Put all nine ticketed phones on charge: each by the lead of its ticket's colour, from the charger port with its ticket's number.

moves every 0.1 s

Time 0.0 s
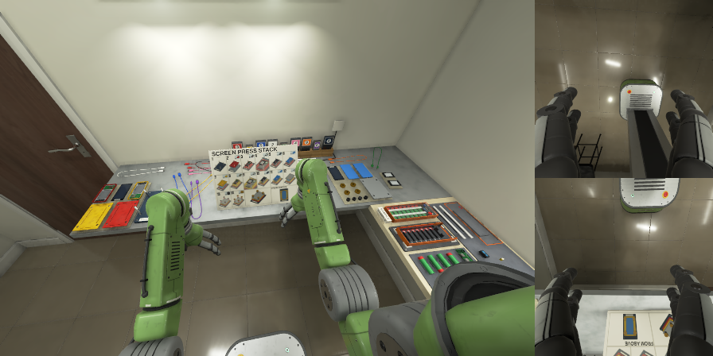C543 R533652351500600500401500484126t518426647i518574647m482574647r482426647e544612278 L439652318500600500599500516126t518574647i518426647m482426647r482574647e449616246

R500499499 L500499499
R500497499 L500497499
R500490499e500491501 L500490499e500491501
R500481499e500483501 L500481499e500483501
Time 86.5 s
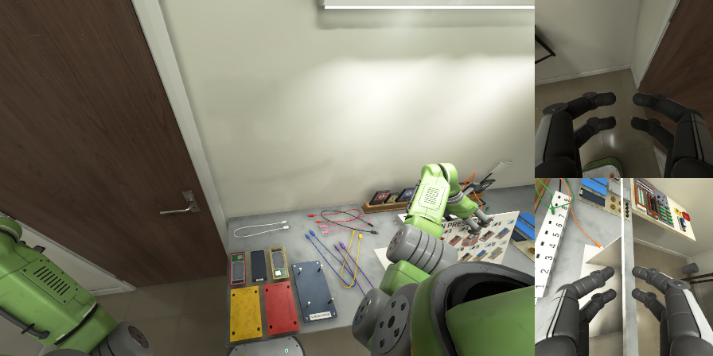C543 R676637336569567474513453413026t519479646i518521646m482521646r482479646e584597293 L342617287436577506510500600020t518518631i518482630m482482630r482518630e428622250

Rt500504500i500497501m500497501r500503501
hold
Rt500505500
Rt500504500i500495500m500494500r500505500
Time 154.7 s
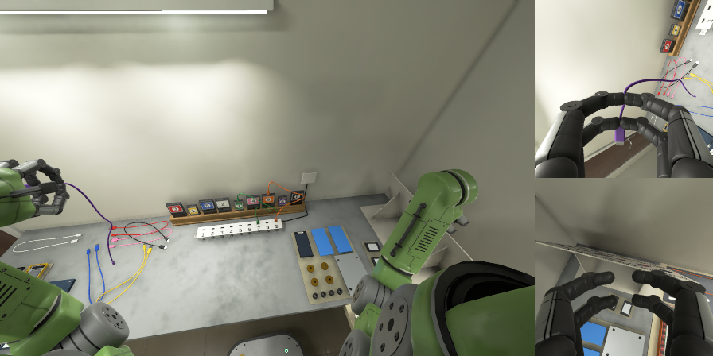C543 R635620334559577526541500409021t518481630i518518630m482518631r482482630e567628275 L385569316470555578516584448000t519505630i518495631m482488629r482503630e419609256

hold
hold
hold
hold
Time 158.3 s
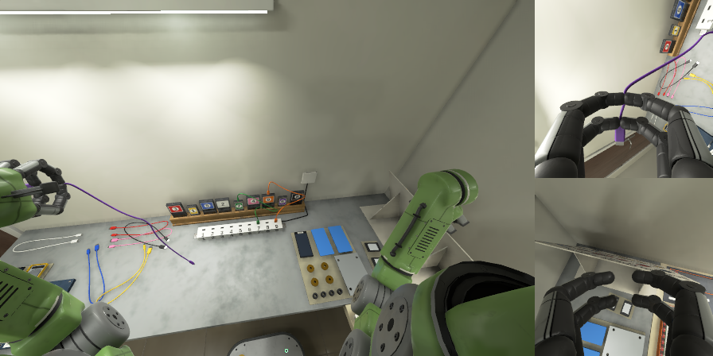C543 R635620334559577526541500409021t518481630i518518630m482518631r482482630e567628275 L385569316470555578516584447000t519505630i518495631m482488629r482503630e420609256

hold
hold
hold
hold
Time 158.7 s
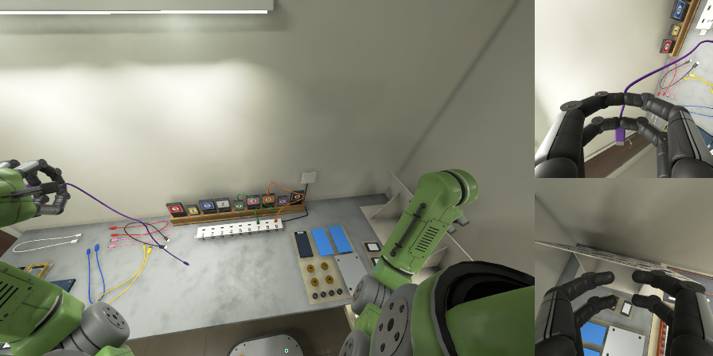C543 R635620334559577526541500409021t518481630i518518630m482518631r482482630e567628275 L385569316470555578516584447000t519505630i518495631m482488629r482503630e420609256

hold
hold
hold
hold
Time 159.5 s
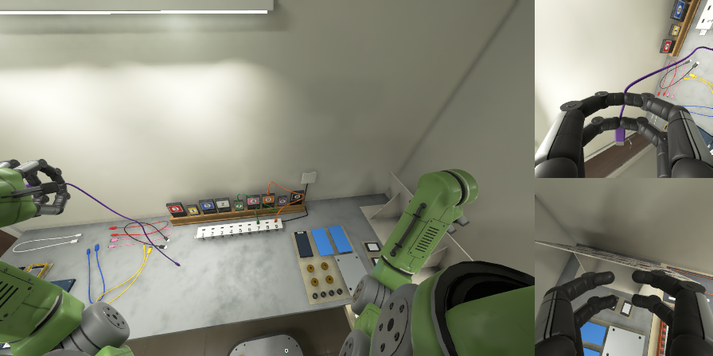C543 R635620334559577526541500409021t518481630i518518630m482518631r482482630e567628275 L385569316470555578516584448000t519505630i518495631m482488629r482503630e420609256

hold
hold
hold
hold
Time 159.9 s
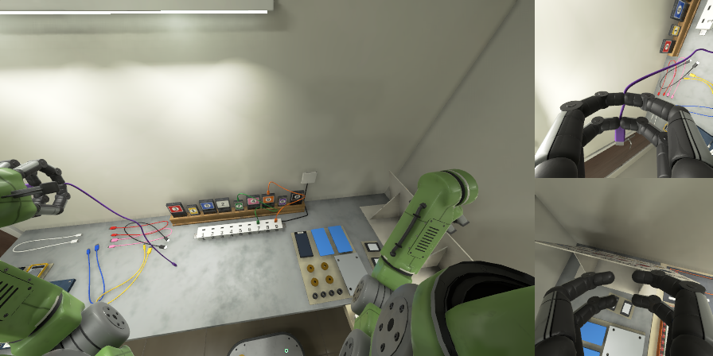C543 R635620334559577526541500409021t518481630i518518630m482518631r482482630e567628275 L385569316470555578516584448000t519505630i518495631m482488629r482503630e420609256

hold
hold
hold
hold
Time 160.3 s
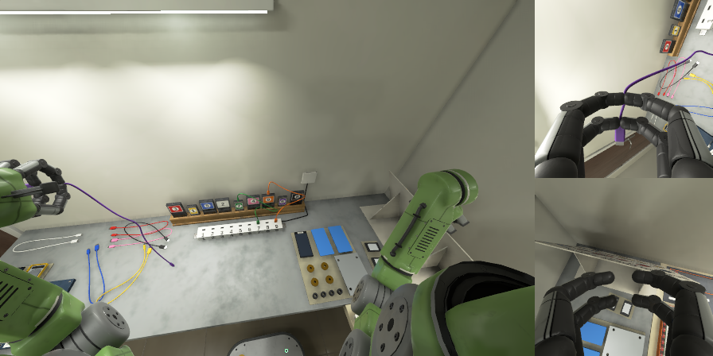C543 R635620334559577526541500409021t518481630i518518630m482518631r482482630e567628275 L385569316470555578516584448000t519505630i518495631m482488629r482503630e420609256

hold
hold
hold
hold
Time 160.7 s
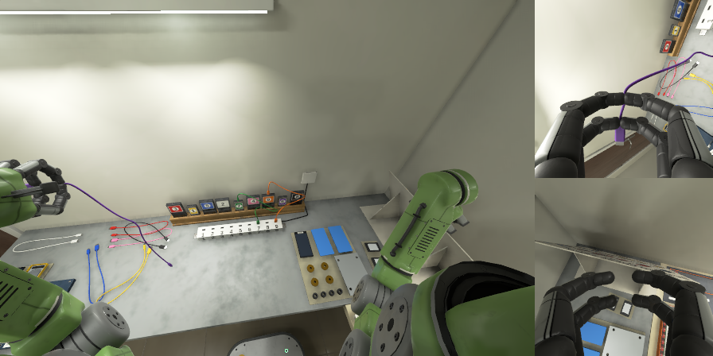C543 R635620334559577526541500409021t518481630i518518630m482518631r482482630e567628275 L385569316470555578516584448000t519505630i518495631m482488629r482503630e420609256

hold
hold
hold
L510500498
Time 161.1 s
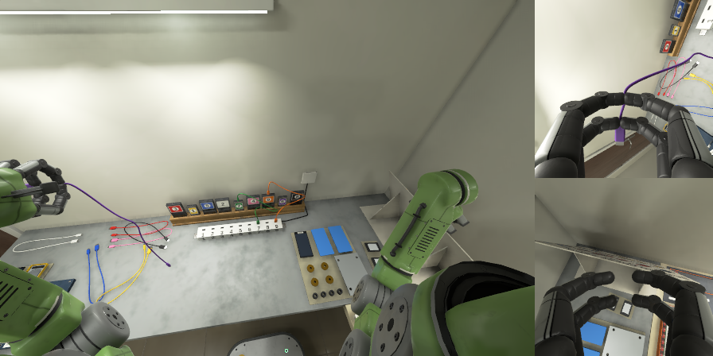C543 R635620334559577526541500409021t518481630i518518630m482518631r482482630e567628275 L385569316470555578516584447000t519505630i518495631m482488629r482503630e420609256

L521502497501500500500
L536503496504500497500
L548504496507501494500
L556505498508504492500e528516491
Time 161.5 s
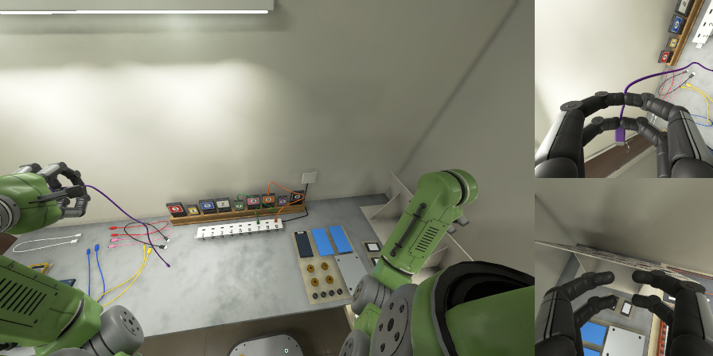C543 R635620334559577526541500409021t518481630i518518630m482518631r482482630e567628275 L399570316472552581519586452000t519505630i518495631m482488629r482503630e427613255

L558507500506507490500
L558509504503510488500e525510492
L555514509500512486500e519510496
L545529511495513487500
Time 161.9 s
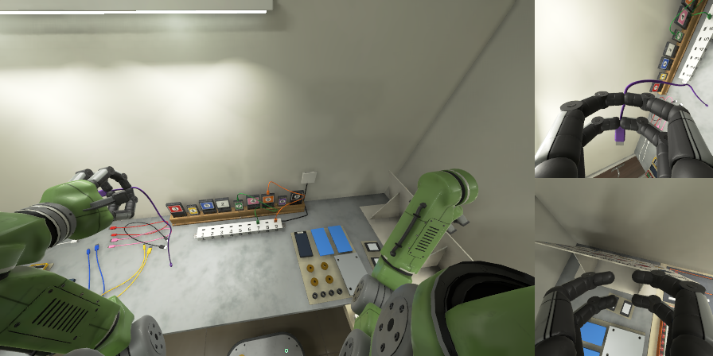C543 R634619334559577526541500409021t518481630i518518630m482518631r482482630e566628276 L423574318489550586527585454000t519505630i518495631m482488629r482503630e437618252

L533543511491513490500
L521553509488511493500
L512558506487509494500
L506560501487507495500
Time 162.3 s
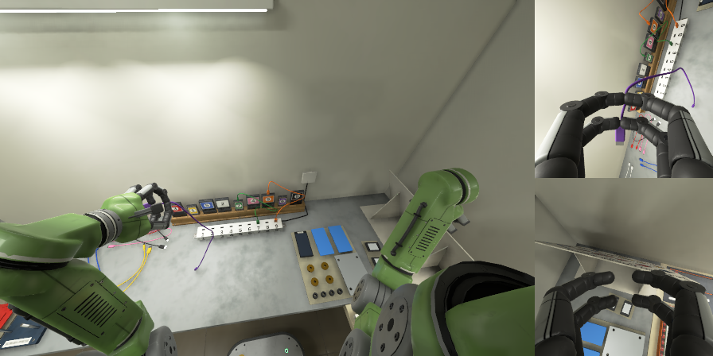C543 R635619334559577526541500409021t518481630i518518630m482518631r482482630e567627276 L434594322508563578528573438000t519505630i518495631m482488630r482503630e442626248

L503560497487506495500e512517478
L502560492487505495500
L501559487487504495500
L501559484487503496500
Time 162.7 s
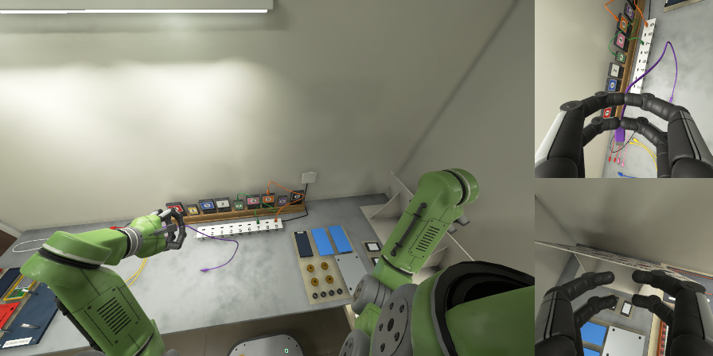C543 R635619334559577526541500409021t518481630i518518630m482518631r482482630e567627276 L435620319518574564528559424000t519505630i518495631m482488630r482503630e448634239

L502557484487503496500
L502551487488502496500
L500542492490502497500
L499531496493502499500
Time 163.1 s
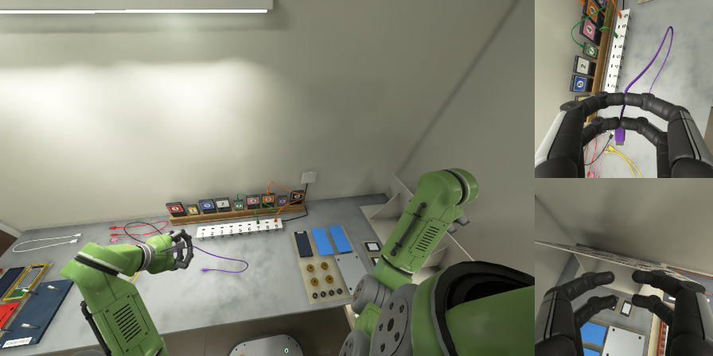C543 R635619334559577526541500409021t518481630i518518630m482518631r482482630e567627276 L436641314525583550528544414000t519505630i518495631m482488630r482503630e452638232

L499521498496502500500
L500510499498501500500
L500503499
hold
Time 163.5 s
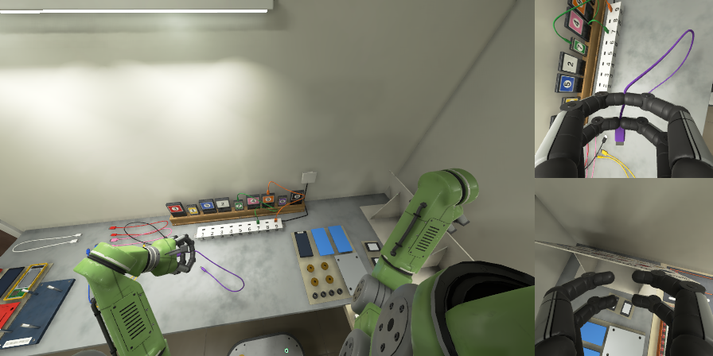C543 R635619334559577526541500409021t518481630i518518630m482518631r482482630e567627276 L436647314526585547526540412000t519505630i518495631m482488630r482503630e452638231

hold
hold
hold
hold
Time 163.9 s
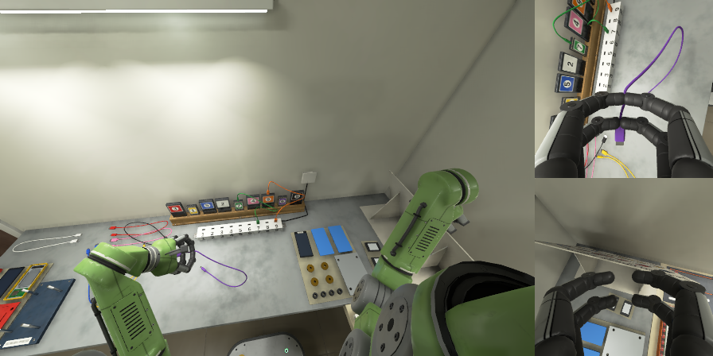C543 R635619334559577526541500409021t518481630i518518630m482518631r482482630e567627276 L436647314526585547526540412000t519505630i518495631m482488630r482503630e452638231

hold
L501500501500504502500
L504502503501509505500
L507503507501516509500
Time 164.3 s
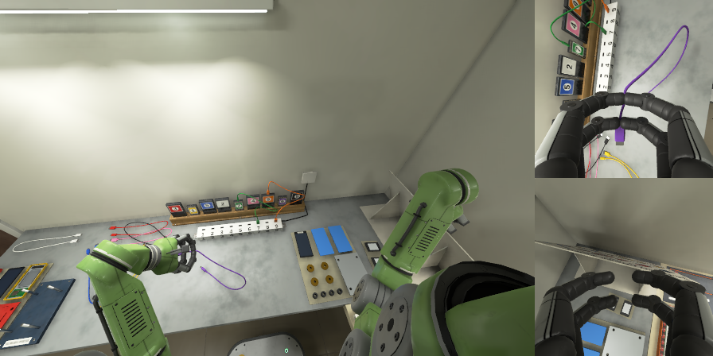C543 R635619334559577526541500409021t518481630i518518630m482518631r482482630e567627276 L437647314526585546522541411000t519505630i518495631m482488630r482503630e452638231

L509504509502521511500
L511505512501524513500
L512506513501525514500
L512505514500526515500
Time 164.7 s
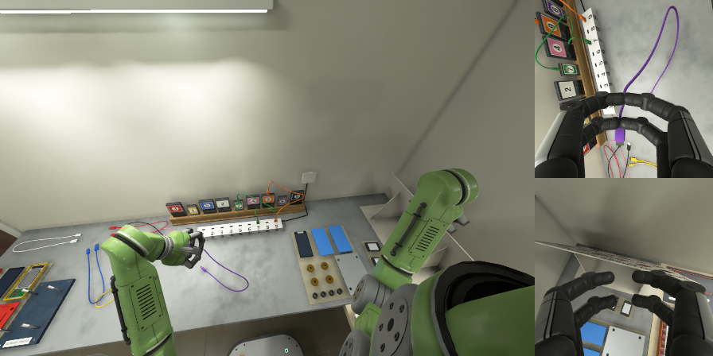C543 R635619334559577526541500409021t518481630i518518630m482518631r482482630e567627276 L441650319524589538483542411000t519505630i518495631m482488630r482503630e450636236

L512505514499527515500
L512505513498527515500
L513505513497526516500
L513505512496526516500
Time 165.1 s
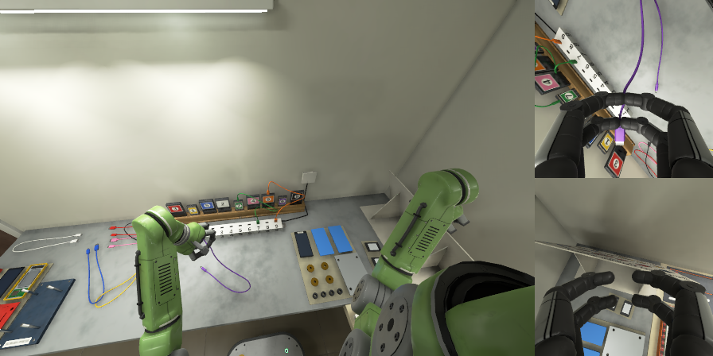C543 R635619334559577526541500409021t518481630i518518630m482518631r482482630e567627275 L446653325516595527443531424000t519505630i518495631m482488630r482503630e449632243

L513505512495526516500
L512505511494525516500
L513505511494524516500
L513505510494524517500
